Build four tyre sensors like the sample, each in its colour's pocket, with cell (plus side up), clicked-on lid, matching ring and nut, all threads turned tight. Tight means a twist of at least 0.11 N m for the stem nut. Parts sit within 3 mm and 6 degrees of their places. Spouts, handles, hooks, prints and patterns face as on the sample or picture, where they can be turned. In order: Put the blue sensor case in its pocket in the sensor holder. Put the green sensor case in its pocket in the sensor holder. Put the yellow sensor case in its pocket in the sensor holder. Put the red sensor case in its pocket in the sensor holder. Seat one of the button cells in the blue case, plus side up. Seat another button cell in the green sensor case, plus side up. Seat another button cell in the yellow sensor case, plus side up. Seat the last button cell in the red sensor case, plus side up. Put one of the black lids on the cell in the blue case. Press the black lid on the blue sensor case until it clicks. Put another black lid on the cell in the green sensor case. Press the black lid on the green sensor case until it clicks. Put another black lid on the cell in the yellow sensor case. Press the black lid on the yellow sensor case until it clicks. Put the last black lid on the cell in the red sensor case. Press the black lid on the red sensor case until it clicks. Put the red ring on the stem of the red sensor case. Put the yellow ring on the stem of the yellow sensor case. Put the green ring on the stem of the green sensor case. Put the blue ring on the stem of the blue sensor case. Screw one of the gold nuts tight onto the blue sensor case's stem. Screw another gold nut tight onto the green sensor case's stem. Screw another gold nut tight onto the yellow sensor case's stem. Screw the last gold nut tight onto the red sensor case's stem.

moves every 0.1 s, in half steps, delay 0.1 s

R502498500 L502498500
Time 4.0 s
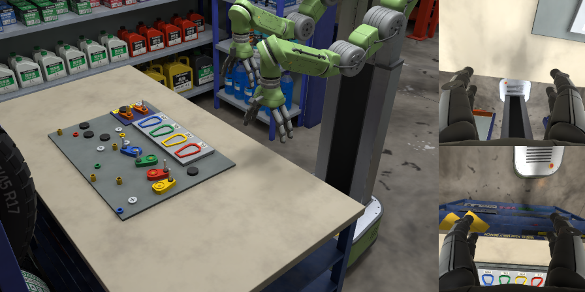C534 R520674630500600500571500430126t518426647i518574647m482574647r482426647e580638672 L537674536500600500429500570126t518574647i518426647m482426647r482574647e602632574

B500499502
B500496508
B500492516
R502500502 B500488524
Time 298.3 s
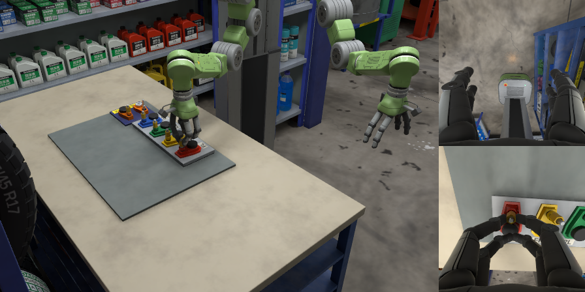C534 R473686541500600500438500578010t518487646i518512646m482507643r482496643e506643608 L636687544500600500414500448126t518574647i518426647m482426647r482574647e615646616

R505502483500616500500e495510481
R501502484500616500500e493502482
R497502483500616500500e493500482
R493502484500616498500e491502480
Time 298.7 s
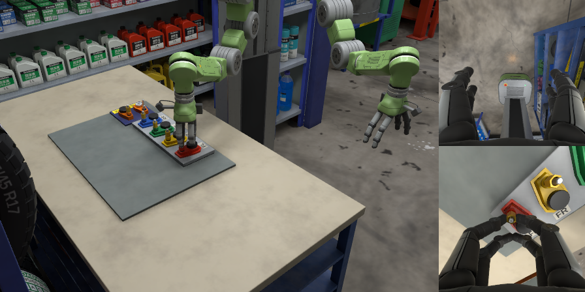C534 R474686537499600500525500597010t518487646i518512646m482507643r482496643e505646604 L636687544500600500414500448126t518574647i518426647m482426647r482574647e615646616

R488502486500616498500e491500482
R486502489500616500500e491500484
R483502491500616500500e490502486
R480502496498616500500e490502488
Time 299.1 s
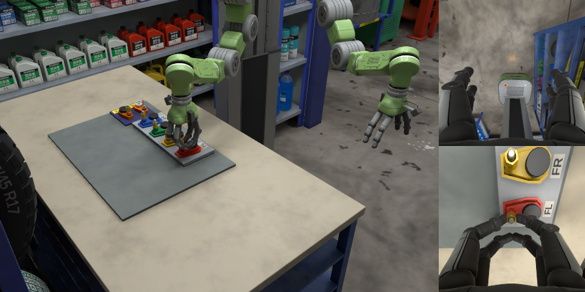C534 R472686534500600500583500556010t518487646i518512646m482507643r482496643e503646601 L636687544500600500414500448126t518574647i518426647m482426647r482574647e615646616

R480502500498616500500e491506492
R481502505500616500500e493506495 Le500498498
R480502507500616500500e494502497
R482502511500616500500e495500503
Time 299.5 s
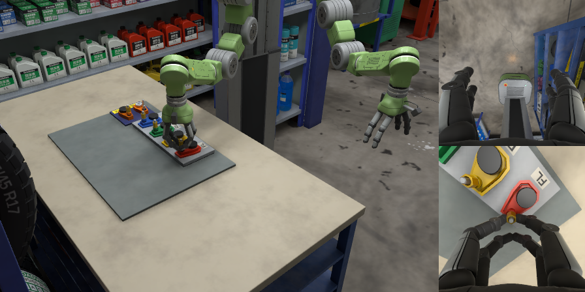C534 R468686533500600500597500477010t518487646i518512646m482507643r482496643e501646599 L636687544500600500414500448126t518574647i518426647m482426647r482574647e615646615

R485502516500616500500e497502506
R486502520500616500500e500504510
R490502521500616502500e502504513
R494502523500618502500e505504515
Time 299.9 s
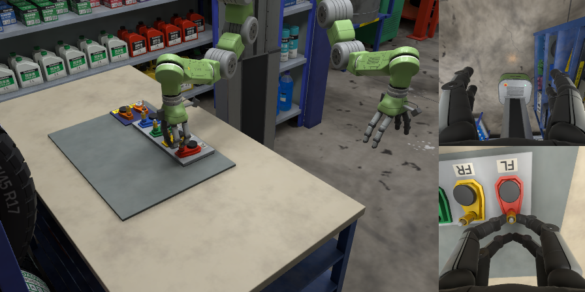C534 R465686536500600500549500413010t518487646i518512646m482507643r482496643e501646600 L636687544500600500414500448126t518574647i518426647m482426647r482574647e615646616

R498502524500616500500e507504518
R502502523498616500500e507504518
R506502521500616500500e511504518
R510502520500616500500t500514494i500482492e511504516
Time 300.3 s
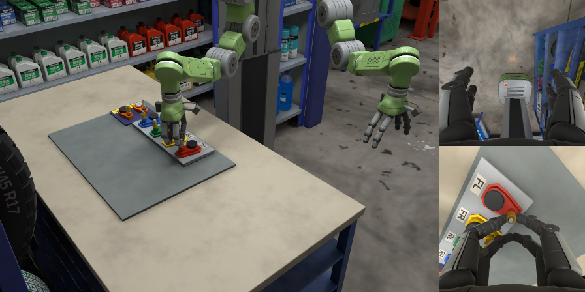C534 R464686540500600500469500405010t518487646i518512646m482507643r482496643e502646603 L636687544500600500414500448126t518574647i518426647m482426647r482574647e615646616

R513502517500614500500e510508514
R514502513500602500500
R512502510500582500500
R509502508502548500500
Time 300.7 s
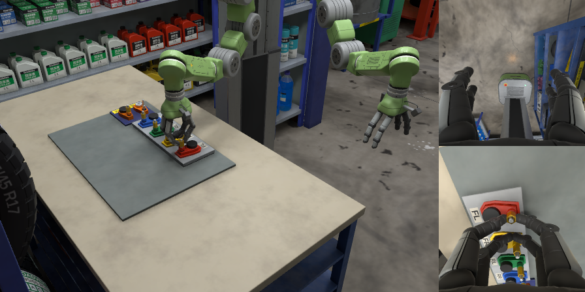C534 R467686542500600499411500455010t518487646i518512646m482507643r482496643e504648606 L636687544500600500414500448126t518574647i518426647m482426647r482574647e615646616

R503502505502518500500
hold
hold
Rt500511496i500486495m500491497r500508497
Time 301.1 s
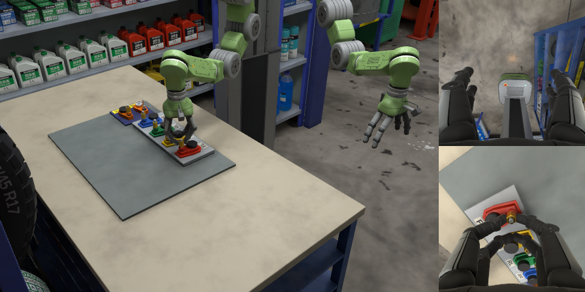C534 R468686543500600500403500476010t518487646i518512646m482507643r482496643e504649606 L636687544500600500414500448126t518574647i518426647m482426647r482574647e615646616

R500500502500494500500t500504499i500495499m500497499r500503499
R498498500500474500500t500499500i500501500m500501500r500499500
R494498497500448500500t500499500
R489498494500414500500t500498499i500501499m500502499r500498499
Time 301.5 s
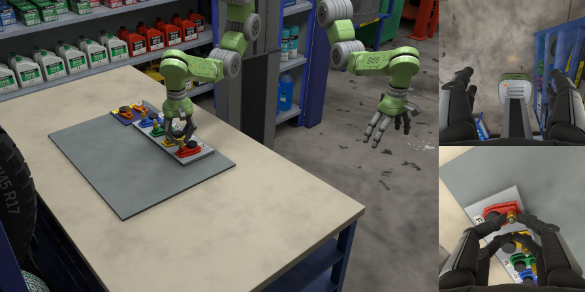C534 R467686543500600500406500465013t518486646i518514647m482508644r482494643e504649606 L636687544500600500414500448126t518574647i518426647m482426647r482574647e615646616

R487496492500390500500t500498500i500501500m500502500r500498500
R488496490500378500500t500495500i500505500m500506501r500493501
R490498486500376502500t500494500i500505500m500508502r500490502
R495498485498376502500t500496500m500508502r500490503e496472491 Le500498500
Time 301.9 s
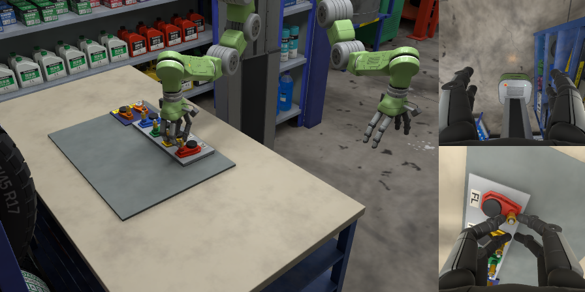C534 R465686540500600500458501409020t518482646i518517647m482512644r482490644e503645604 L636687544500600500414500448126t518574647i518426647m482426647r482574647e615646616

R501498484500376500500t500499500m500506502r500492502
R505498485500376500500m500504501
R509498485500376500500m500503501r500497501
R510498488498376500500
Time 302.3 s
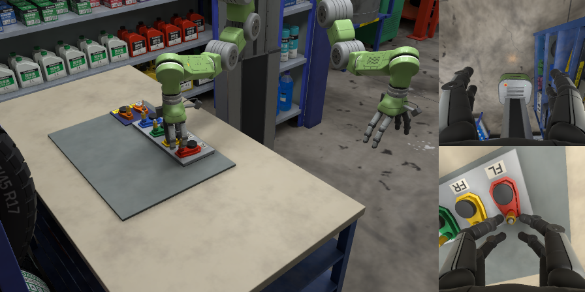C534 R465686536500600500553500415025t518479646i518520646m482519646r482481646e502638602 L636687544500600500414500448126t518574647i518426647m482426647r482574647e615646616

R514498490498376500500
R518498493500376500500e505496497
R519496497500376502500e506502499
R518498501500376500500e508504503
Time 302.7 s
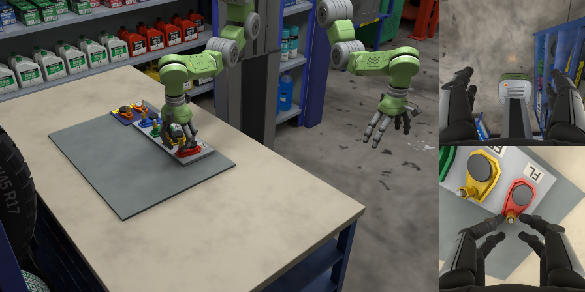C534 R468686534500600500597500477025t518479646i518520646m482520646r482480647e503637601 L636687544500600500414500448126t518574647i518426647m482426647r482574647e615646616

R519498506500376500500e507504505
R519498510500376500500e509508508
R518498513500376500500e508506512
R513498517500376500500e508504514
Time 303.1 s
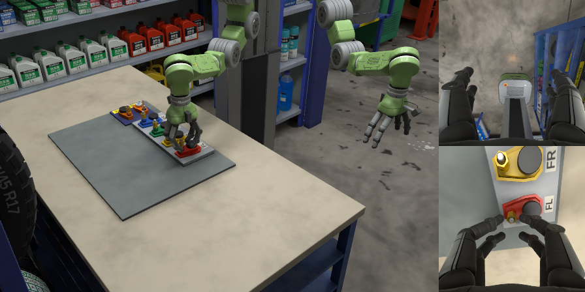C534 R472686535500600500579500561025t518479646i518520646m482520646r482480647e504638603 L636687544500600500414500448126t518574647i518426647m482426647r482574647e615646616

R510498520500376500500e508504514
R506498521500376500500e506506513
R502498523500376500500e504508513
R498500522500376500500e504508511 Le500498498
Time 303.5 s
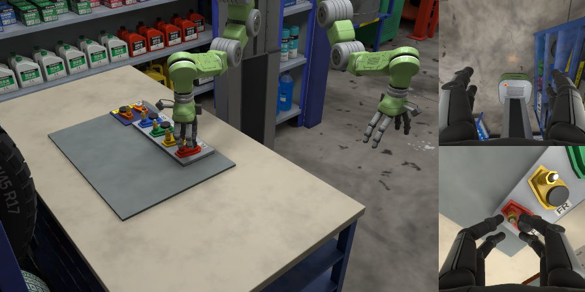C534 R474686538500600500503500600025t518479646i518520646m482520646r482480647e506639606 L636687544500600500414500448126t518574647i518426647m482426647r482574647e615646615

R494498519500380500500t500502500i500498500m500498500r500503500e502500509
R493498515500400500500t500504500i500495500m500496500r500505500e501500504
R494498511500426500500m500496500e500500502
R497500508500460500500t500504500i500495500m500496500r500505500e498500500
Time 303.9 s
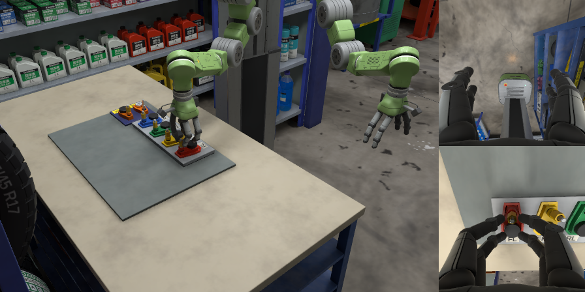C534 R472686541500600500429500570018t518483646i518517646m482517646r482484647e507640609 L636687544500600500414500448126t518574647i518426647m482426647r482574647e615646615

R499498504500490500500t500504500i500495500m500496500r500504500e498498498
R504498499500530500500t500504500m500496500e499506494
R507498495500564500500t500502499i500496498m500496498r500504498
R508500489500594500500t500506497i500489495m500490496r500511495
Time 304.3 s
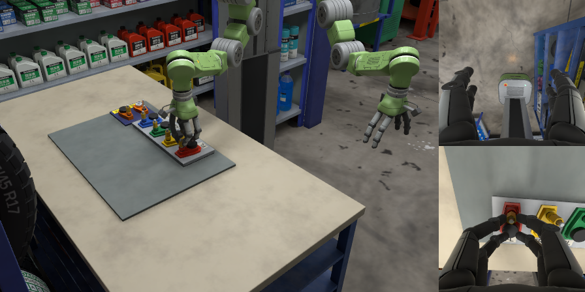C534 R472686541500600500435500576013t518486647i518514647m482513646r482487647e507640609 L636687544500600500414500448126t518574647i518426647m482426647r482574647e615646615

R507500485500614500500t501511495i500482492m500484493r500517492
R505500485500622500500t501512495i500482492m500486493r500515493
R501500484500622500500t500513495i500482492m500488495
R495500485500622500500t500513495i500482492r500511495e491514480 Le500496498
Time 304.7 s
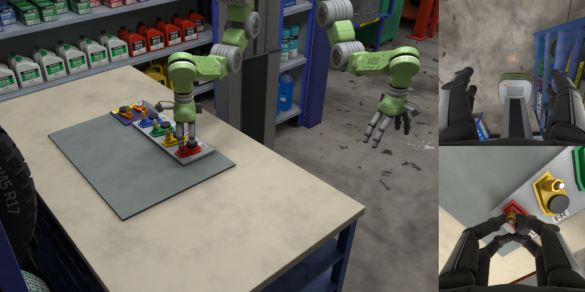C534 R474686538500600500509500600010t519486646i518512646m482506643r482495643e505644605 L636687544500600500414500448126t518574647i518426647m482426647r482574647e615646615

R492500486498622500500e491506480
R488500488500622500500e491504484 Le500498498
R485500491500622500500e491500484
R483500495500624500500e490500486
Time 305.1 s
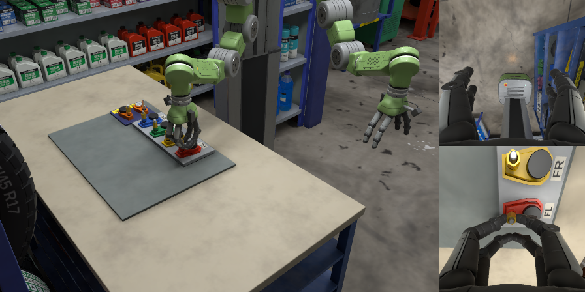C534 R472686534500600500582500557010t518487646i518513646m482506644r482495643e504646602 L636687544500600500414500448126t518574647i518426647m482426647r482574647e615646615

R482500499500622500500e492504490 Le500498498
R482500501500622500500e493502493
R483500505500624500500e494500497
R484500511498622502500e496500501
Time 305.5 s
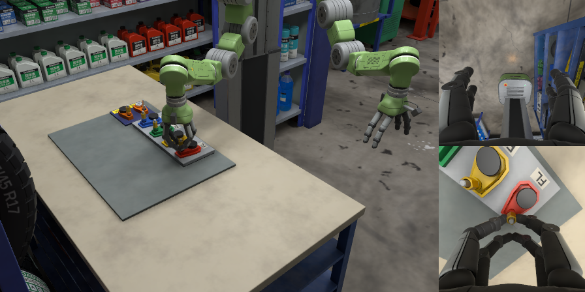C534 R468687534500600501597500474010t518487646i518513646m482506644r482495643e502646599 L636687544500600500414500448126t518574647i518426647m482426647r482574647e615646615

R485500514498622502500e497504506
R489500516500622500500e499504506
R492500519500624500500e501502508
R496500522500624500500e504500513
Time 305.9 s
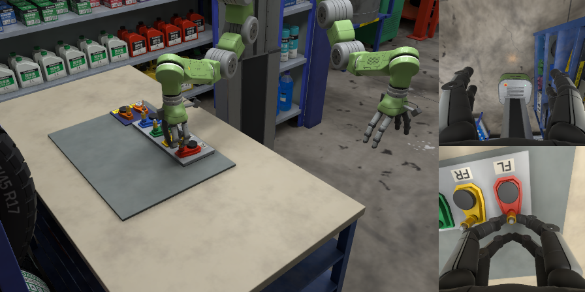C534 R465687536500600500542500409010t518487646i518513646m482506644r482495643e501646600 L636687544500600500414500448126t518574647i518426647m482426647r482574647e615646615

R500500522500622500500e505502515
R504500521500622500500e507504516
R509500520500622500500e509504516
R511500518500622500500e509504516
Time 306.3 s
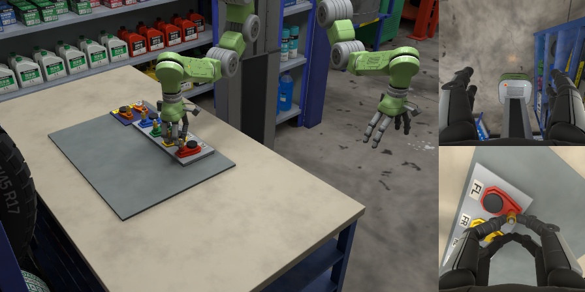C534 R465687540500600500457500410010t518487646i518513646m482506644r482495643e502646603 L636687544500600500414500448126t518574647i518426647m482426647r482574647e615646616

R514500515500620500500e510510512
R514500511500608500500
R515500509500588500500
R509500504500550500500
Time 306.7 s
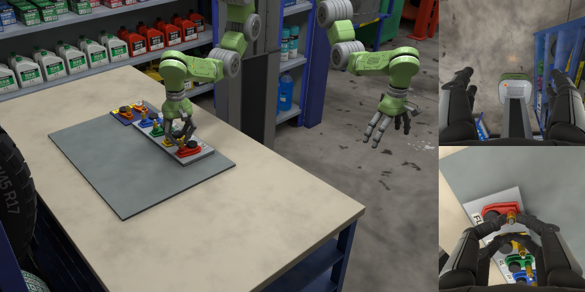C534 R467687543500600500405500468010t518487646i518513646m482506644r482495643e504648606 L636687544500600500414500448126t518574647i518426647m482426647r482574647e615646615

R504500503500518500500
hold
hold
Rt500506498i500491497m500494498r500506498
R500498502500496500500t500499500i500499500m500499500r500501500
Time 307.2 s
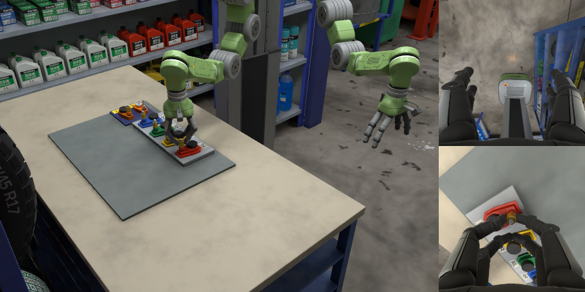C534 R468687543500600500402500483010t518487646i518513646m482506644r482495643e504650606 L636687544500600500414500448126t518574647i518426647m482426647r482574647e615646615

R496496501500474500500i500501500m500501500r500499500
R494498499500448500500t500499500i500501500m500501500r500499500
R489498496500414502500t500498500i500502500m500502500r500498500
R487498494500390502500t500497500i500502500m500503500r500497500
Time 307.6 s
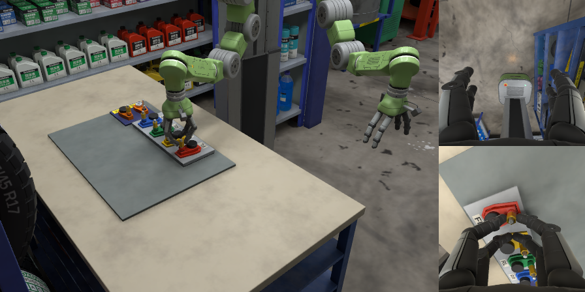C534 R467687542500600500409500459014t518485646i518515646m482508644r482493644e504649606 L636687544500600500414500448126t518574647i518426647m482426647r482574647e615646615

R488496490500378500500t500494500i500506500m500508501r500491501
R490496488500376500500t500495500i500505500m500509502r500490502e494472489
R493498484500376500500t500498500m500509502r500491502e496470489 Le500494500
R499498484500374500500r500494501e498474489
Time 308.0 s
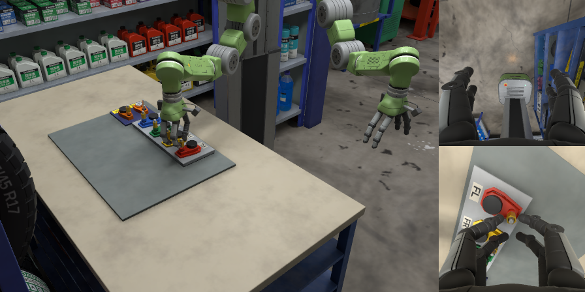C534 R465686539500600500472500404025t518479646i518520646m482516646r482485645e503644604 L636687544500600500414500448126t518574647i518426647m482426647r482574647e615646616

R503498484498374500500r500496501e498476491 Le500500500
R507496483498374500500m500502500
R510500488500376500500
R514498488500376502500
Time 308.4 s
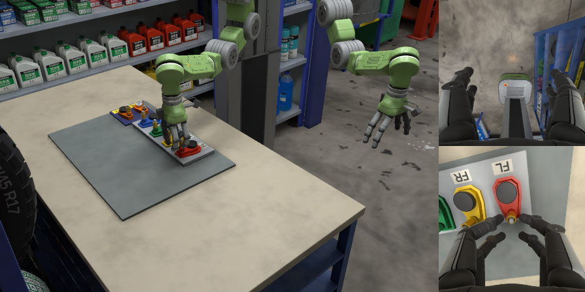C534 R465687535500600500558500419025t518479646i518521646m482520646r482480646e502639602 L636687544500600500414500448126t518574647i518426647m482426647r482574647e615645616

R518498493498376500500e504498499
R519498497500374500500e506504499
R518496501500374500500e506506501
R520496504500376500500e507504505
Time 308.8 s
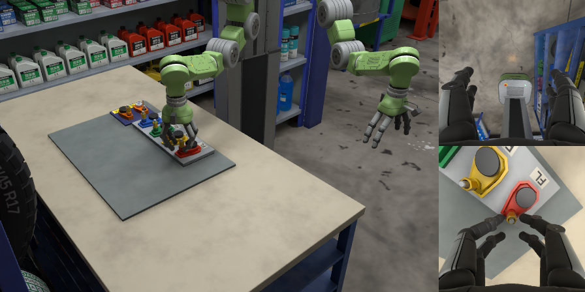C534 R469687534500600500600500494025t518479646i518521646m482520646r482480646e503637602 L636687544500600500414500448126t518574647i518426647m482426647r482574647e615646616

R519498508500376500500e508506510
R518498513500374500500e508504512
R515500517500374500500e510504514
R510498520500374500500e507504516
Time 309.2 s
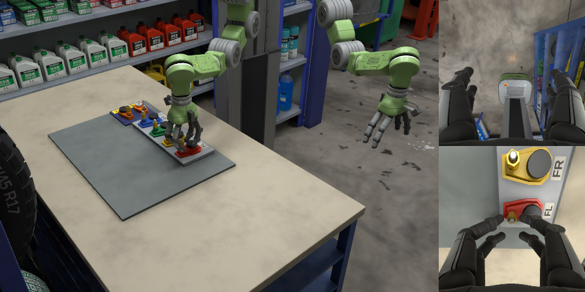C534 R472686535500600500567500574025t518479646i518521646m482521646r482480646e505638603 L636687544500600500414500448126t518574647i518426647m482426647r482574647e615646616

R506498521500376500500e506506513
R502498521500376500500e506506513
R498500520500374500500e504506511
R494498519500378500500t500502500i500497500m500498500r500502500e502502511
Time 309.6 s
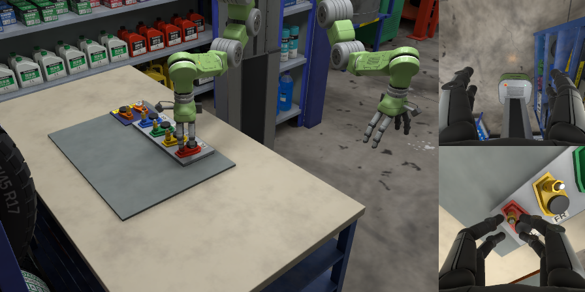C534 R473686539500600500485500599025t518479646i518521646m482521646r482480646e506639607 L636687544500600500414500448126t518574647i518426647m482426647r482574647e615646616

R493498517500400500500t500504500i500495500m500496500r500505500e501502506
R494498513500426500500t500504500m500496500e500502502
R497500508500460500500t500504500i500495500m500496500r500505500e500502500
R499498504500490500500t500504500i500495500m500496500r500505500e498500498
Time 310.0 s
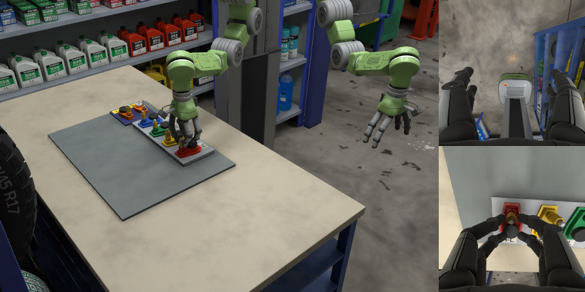C534 R472687541500600500428500570017t518483646i518516647m482517646r482484646e507640609 L636687544500600500414500448126t518574647i518426647m482426647r482574647e615646615

R504498499500530500500t500504500m500496500e499506494 Le500496498
R507498495500564500500t500503499i500495498m500495498r500505498
R508498489500594500500t500507496i500488494m500489495r500511495
R506500487500612500500t500512494i500480490m500483492r500517491
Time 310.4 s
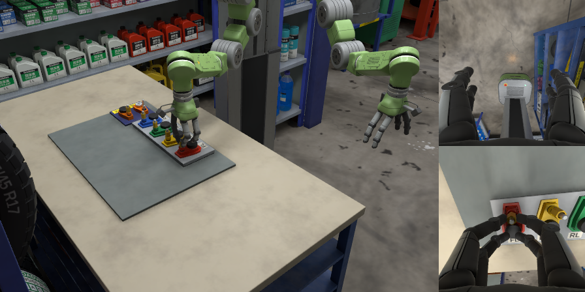C534 R473687541500600500450500587012t518486646i518514647m482512645r482489646e506641608 L636687544500600500414500448126t518574647i518426647m482426647r482574647e615646615

R505500485500620500500i500482492
R501500484500622500500t500513495i500482492r500511495
R497500483500622500500
R492500486498622500500e491508480
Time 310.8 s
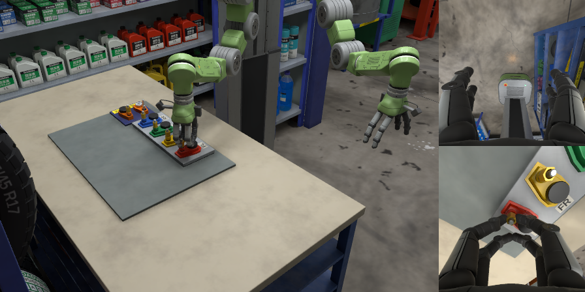C534 R473687537500600500533500595010t518487646i518512645m482506643r482495643e505645604 L636687544500600500414500448126t518574647i518426647m482426647r482574647e615646616

R488500490498622500500e491500484
R485500491500622500500e490496486
R483500495500622500500e490500486
R482498499500622500500e492502490
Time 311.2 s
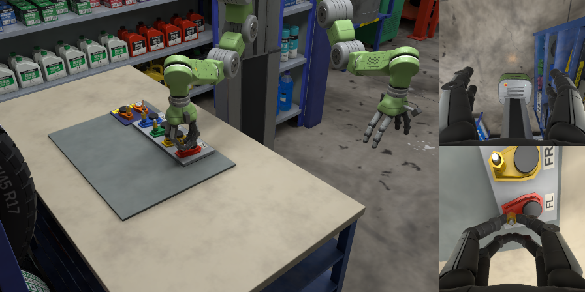C534 R471687534500600500593500536010t518487646i518513646m482506643r482495643e503646601 L636687544500600500414500448126t518574647i518426647m482426647r482574647e615646616

R481500503500622500500e493502493
R482500507500622500500e494500497
R484500511500622500500e496500501
R485500514500622500500e497504504
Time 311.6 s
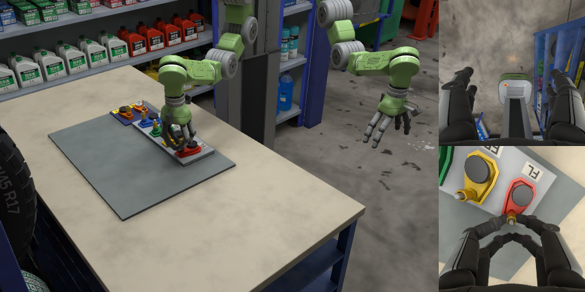C534 R467687534500600500588500452010t518487646i518513646m482506643r482495643e501646600 L636687544500600500414500448126t518574647i518426647m482426647r482574647e615646615

R489498516500622502500e499504506
R492498519500622502500e502502511
R496500522498624500500e504500513
R498500522498624500500e505500515
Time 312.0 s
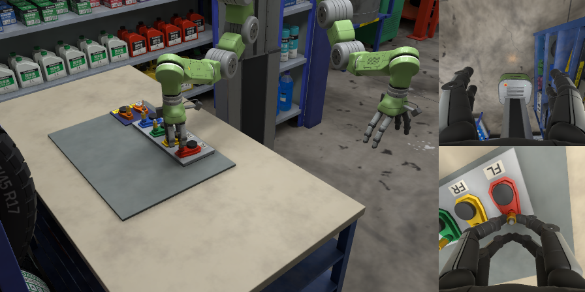C534 R465687538500600500509500400010t518487646i518513646m482506643r482495643e502647602 L636687544500600500414500448126t518574647i518426647m482426647r482574647e615646615

R502500521500622500500e508502514
R507500520500620500500e508502514
R511500516500622500500e510504514
R514500515500620500500
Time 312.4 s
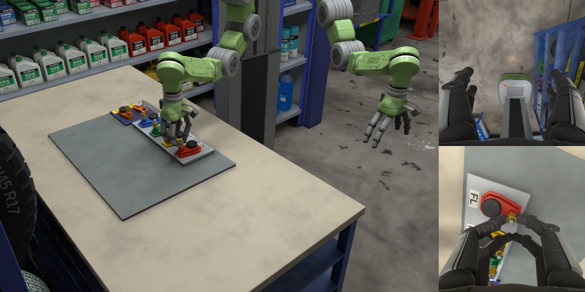C534 R465687541500600500438500422010t518487646i518513646m482506643r482495643e503647604 L636687544500600500414500448126t518574647i518426647m482426647r482574647e615646616

R514498511500606500500
R513500506500586500500
R509500504500550500500
hold
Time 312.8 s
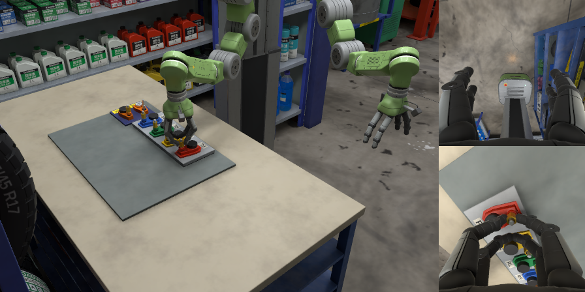C534 R468687542500600500402500480010t518487646i518513646m482506643r482495643e504650606 L636687544500600500414500448126t518574647i518426647m482426647r482574647e615646616

R501500504500502500500
hold
Rt500509497i500486495m500492497r500508497
R500498502t500503499i500495499m500497499r500503499
R500496502500496500500t500499500i500501500m500501500r500499500
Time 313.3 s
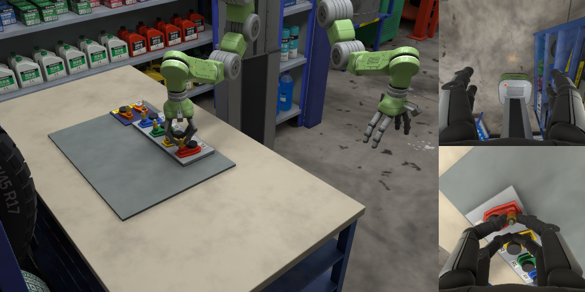C534 R468687543500600500401500483010t518487646i518513646m482507643r482495643e504650606 L636687544500600500414500448126t518574647i518426647m482426647r482574647e615646616

R498496502500476500500t500499500
R494496501500448500500t500498500i500502500m500502500r500498500
R489496496500414500500t500498500i500502500m500502500r500498500
R485498493500390500500t500495500i500504500m500506501r500493501
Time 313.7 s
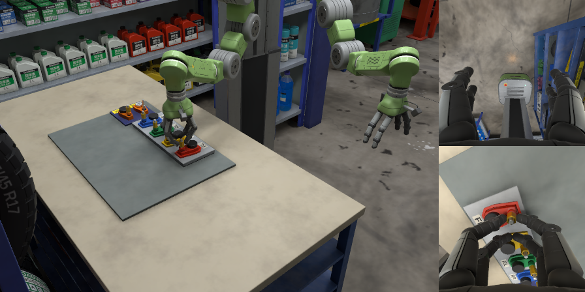C534 R467687542500600500409500459015t518484646i518515646m482509643r482493644e504649606 L636687544500600500414500448126t518574647i518426647m482426647r482574647e615646616

R486498489500378500500i500504500m500508502r500490502e494472491 Le500498498
R490498486500376500500i500504500m500508502r500490502e496472491
R495496485498374502500m500507502r500493502e496472489 Le500496500
R499496484498374500500r500495501
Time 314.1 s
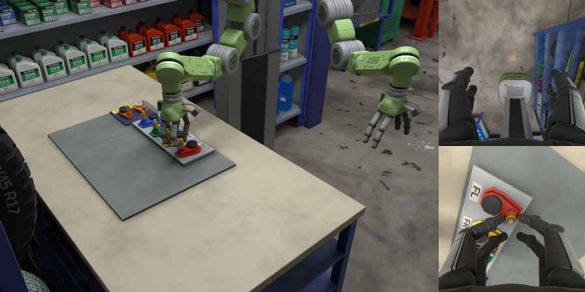C534 R465687539500600501472501404024t518480646i518519646m482516645r482483645e503644604 L636687544500600500414500448126t518574647i518426647m482426647r482574647e615645616

R503498484500374500500m500503501r500497501
R507498485500376500500
R511498486500376500500
R514498488498374500500
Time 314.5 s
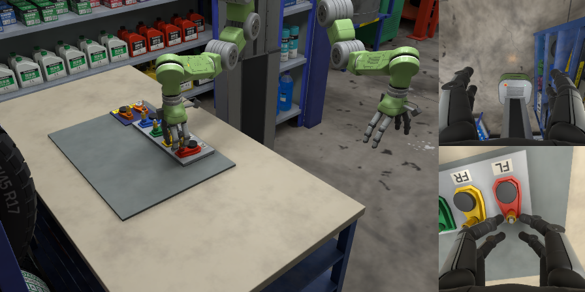C534 R465687536500600501557500418025t518480646i518520646m482520646r482480646e502639602 L636687544500600500414500448126t518574647i518426647m482426647r482574647e615645616

R518498493498374500500
R519498497500376502500e506500501
R520498502500374502500e506508501
R519498506500374500500e507508505
